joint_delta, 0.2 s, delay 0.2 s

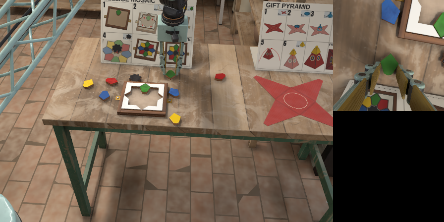R joints 29 59 73 0 48 149, 870 -468 31, 0 0 -100, -4 100 0, 41. Torso joints 151. Base. Camera -282 -487 909, 71 2 -70, 5 -100 3

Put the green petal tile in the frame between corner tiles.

R500463538500497505490 B500500500
